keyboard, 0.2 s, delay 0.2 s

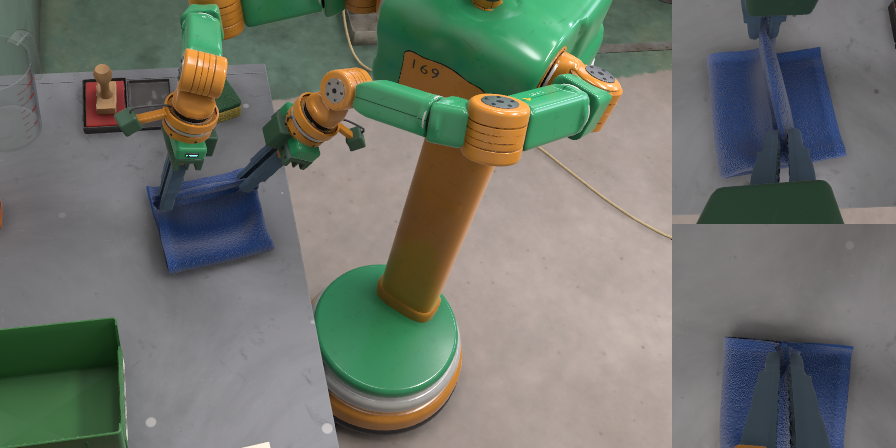R -134 939 700, -23 97 -12, -31 4 95, 7. L -22 936 741, -53 85 -3, -24 -12 96, 6. Camera 1910, 9 81 58, 99 -11 0

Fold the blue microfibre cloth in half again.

R> x2 L> x6
